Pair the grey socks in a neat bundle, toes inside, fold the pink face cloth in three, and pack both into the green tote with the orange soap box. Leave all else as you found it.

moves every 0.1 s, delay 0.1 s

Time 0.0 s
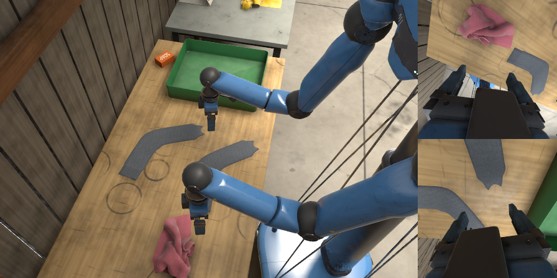C554 R500781475500600500494500600094e575726446 L491752358500600500494500600094e565719340

hold
B502498498
B506495493
B512489486
B518484480
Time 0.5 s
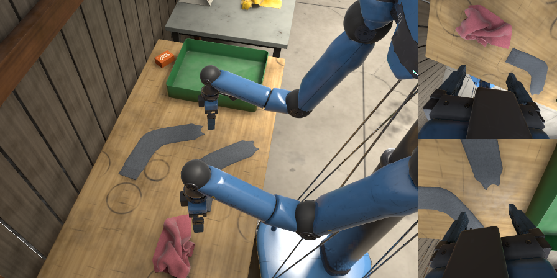C554 R500780478500600500496500600094e574726448 L489752361499600500495500600094e563719341

B523479474
B527476469
B530473467
B531472465
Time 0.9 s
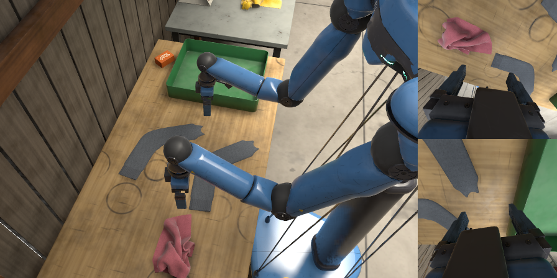C554 R497781498500600500504500600094e569726459 L476752382500600500504500600094e550719354

B531472464
B530473465
B527474468
B524477472
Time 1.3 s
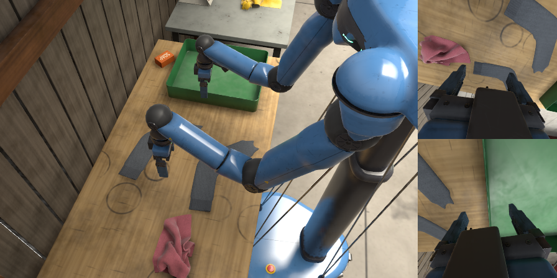C554 R496781522500600500515500599094e563726477 L462752410500600500515500599094e533719374

B520482477
B515487482
B509492489
hold
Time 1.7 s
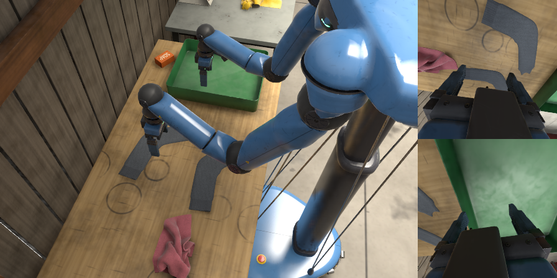C554 R497781538500600500521500598094e561726489 L456753428500600500521500598094e523719389

hold
hold
hold
hold
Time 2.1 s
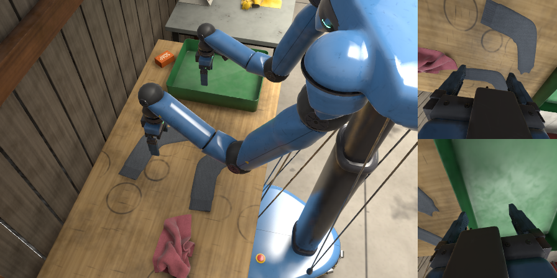C554 R497780537500600500521500598094e561726490 L456752427500600500521500598094e522719390

hold
hold
hold
hold
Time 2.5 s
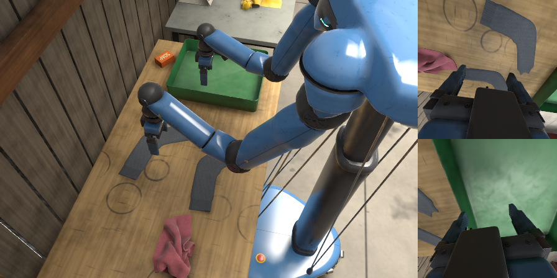C554 R497781538500600500521500598094e561726490 L456752428500600500521500598094e522719390

R499499487500506500460 L492507498501501503460
R497500474500514500460 L482516498503502506460
R494500460500521500460 L472525498504503509460
R492500449499527501460 L463531497505504511500
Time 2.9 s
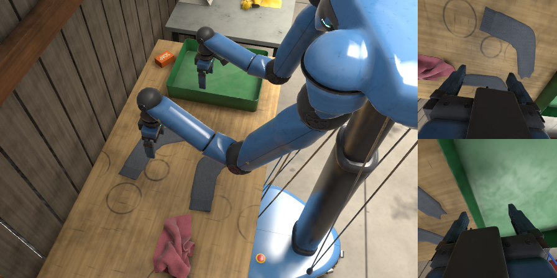C554 R496781530500600500536500593085e562726487 L451757427494600503523499597094e522719389

R492500444499530501468 L460533496506505513500
R492500443499530501500 L460534497506505514460
R493503444499530501500 L463536497506504513473
R493508446499530501500 L465538497506504513500
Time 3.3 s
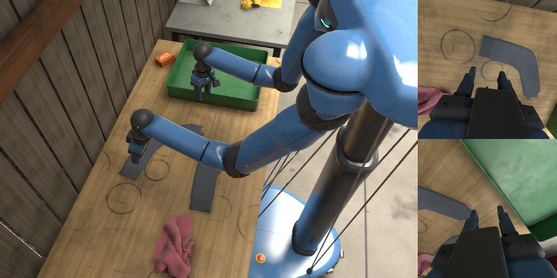C554 R493781505499600500573501569045e568728479 L433773426476596512531496595044e520719386

R493520451499530501500 L469542498506505514500
R494531458499529501500 L474543499506505513500
R496531471498523501500 L481536499505503511500
R497525483498516501500 L488526499503502508500
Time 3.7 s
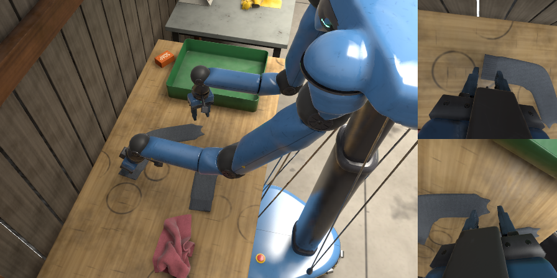C554 R490791485498600501595502531045e571729476 L421791425461589522538494592039e517718385

R499515493499509500500 L495514499502501505500
R500504498
hold
hold
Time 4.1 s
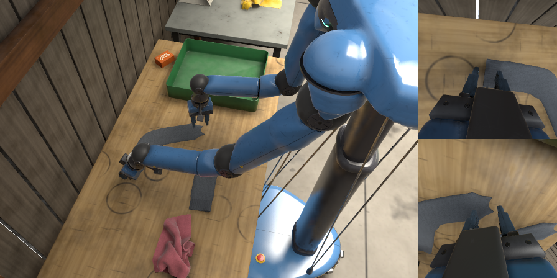C554 R490796482498600500598502520045e570729475 L419796425456586524539494592039e515717385

R499507499 L501506499
R498515498500501500500 L501513499500501500500
R498520498 L500518499
R499522499500501501500 L501519499
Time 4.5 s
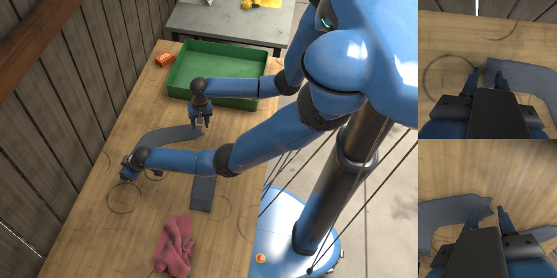C554 R489801482498600500598502519045e569728475 L419800425456586525540494591039e514716385

R500518499 L501514500
R500510500 L501509500
R500504500500500500500
R502499500 L501502500
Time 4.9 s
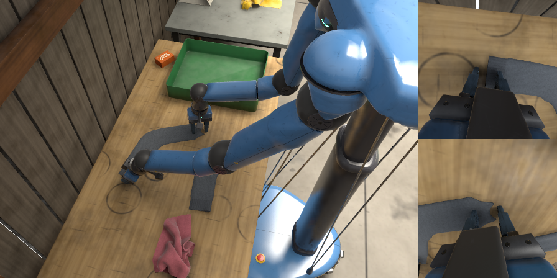C554 R489807482497600500598503519045e568728475 L419805424456586525540495591039e510714386

hold
R500500500 L499500500
hold
hold
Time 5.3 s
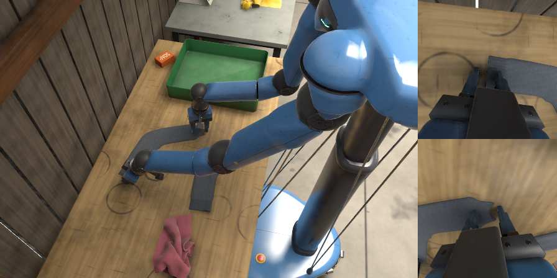C554 R489807481497600500598503518045e568728475 L419805424456586525540494591039e510714386

R499501500500500500489 L501501501500500500491
R497502501500500500477 L501503503500500500481
R496502501 L501503503
R496502500500500500467 L501503504500500500471
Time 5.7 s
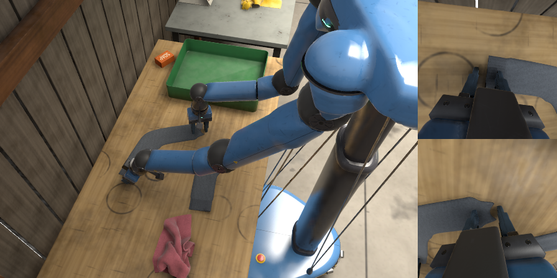C554 R488807481497600500598503519037e567728475 L419805425455586525540495591039e509713387

R496502500 L502503505
R496502500500500499492 L503503505500500499475
R495502499500500499494 L503504504
R495502499 L503504504
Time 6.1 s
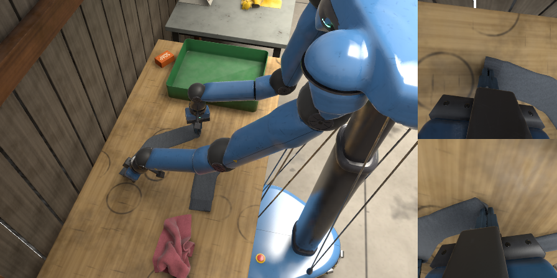C554 R486807481497600500598503519004e565728476 L420805427455586525540494591002e509713388

R494503499 L504504504
R494503499 L504504504
L503504503
hold
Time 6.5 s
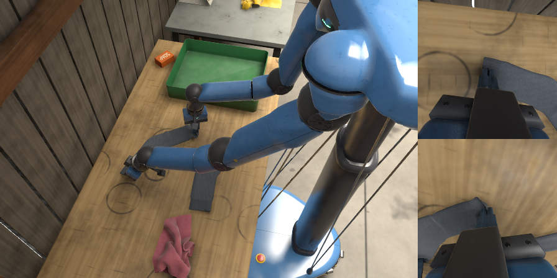C554 R484807481497600500598503519003e563727476 L420805428455586525540495591002e510713388

R499503500
hold
R499501500 L501502500
R499494500 L501494500
R500483500 L501482500
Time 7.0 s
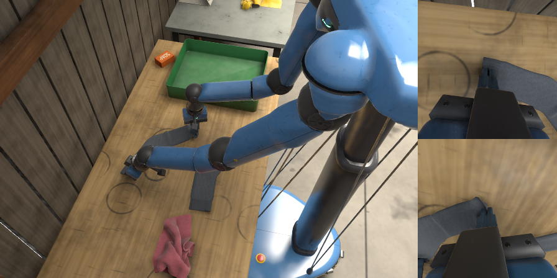C554 R484807481497600500598503519003e562727476 L421805429455586525540494591002e510713388

R500470500500499500500 L501465500500499500500
R502461500500498500500 L504455499500498500500
R506459498500497500500 L512455494500497500500
R511461496500496500500 L521462489500496500500
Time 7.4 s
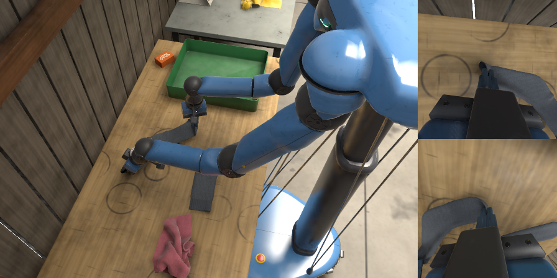C554 R484792481497600499598503521003e566728475 L422789428455586524538494592002e522720384

R521469493500495500500 L532476484500496500500
R530478490500495499500 L539489481500496500500
R536488487500496499500 L543496479500496500500
R540496486500496500500 L545499479500495500500
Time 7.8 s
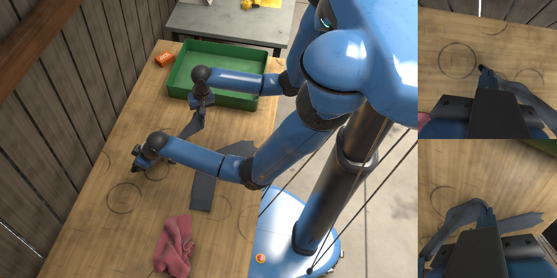C554 R494780477497600499596503527003e578729474 L437780421454586521532494594002e540727376

R541500486500495500500 L545501479500495500500
R541500487500495499500 L544501479500496500500
R540500487500495499500 L544501478499496500500
R539501487500496500500 L543501478499495500500
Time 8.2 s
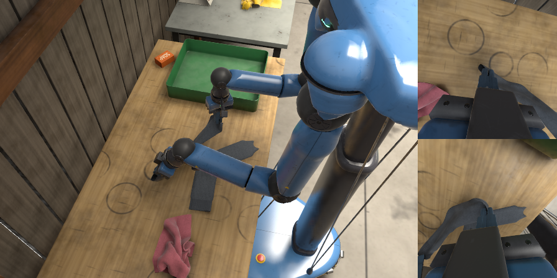C554 R510779472497600499594503533003e591729475 L454779413453586518527494596002e555729370

R540503486500496500500 L543501478500495500500
R539507487500495500500 L543502479500496500500
R533517489499495499500 L542509480500496499500
R525527490499496499500 L538518481500496499500
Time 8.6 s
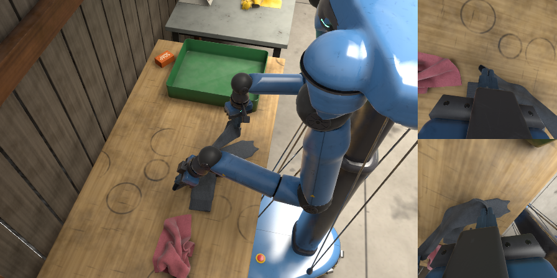C554 R530782466497600500591503541003e611724480 L476780402452586514519495598002e579726359

R517534492 L526531486
R511537493 L515541491
R509535492 L511540491
R510529492 L512533490
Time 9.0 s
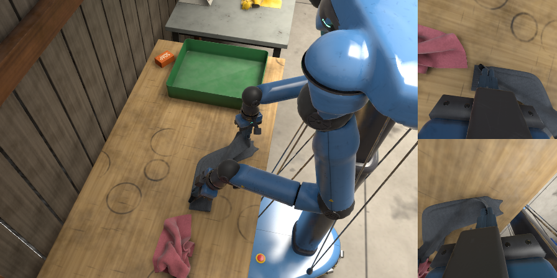C554 R537797462498600499590502543003e614723484 L487795397452587513517494598002e586724356

R509519493 L511522492
R506510495500500501518 L508512494500500500514
R504504498 L504505496500500498500
R502500500499500501534 L501501497499500494526
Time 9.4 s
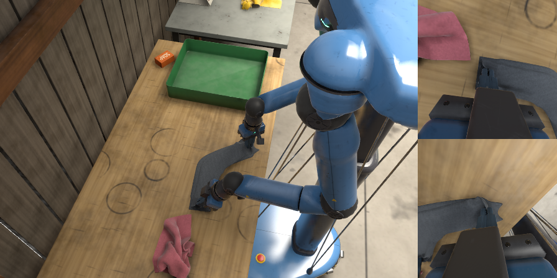C554 R540805460497600499590503543004e614722486 L491803393452587513517494598002e587723357

R502497501 L499498497499500487500
R504495502499500502536 L498497496499500481540
R505492503499500502500 L498494496498500476529
R505489503499500502500 L499490495498501475500
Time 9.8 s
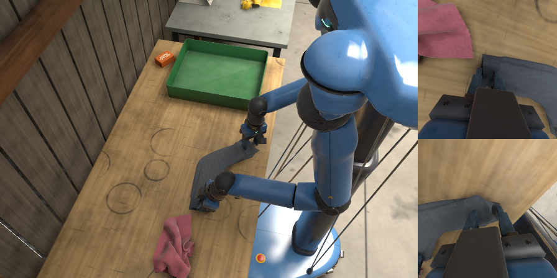C554 R542804460495600498590505543051e616721487 L491803392468594512516492598032e582725361

R504489502499500502500 L499490495499501478500
R503491501499500502500 L499493496499500484500
R502495501 L499495498499500491500
hold
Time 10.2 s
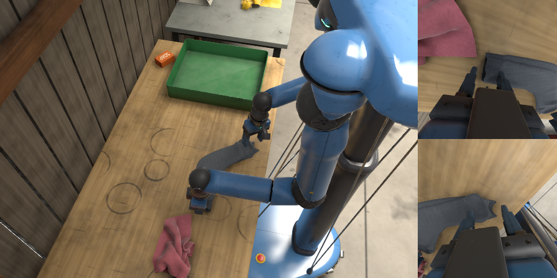C554 R543799461492600496590508543062e621719488 L490799390499599511513489599047e568729367

hold
L500500500
R500501500 L500501500
R500505499 L500505500
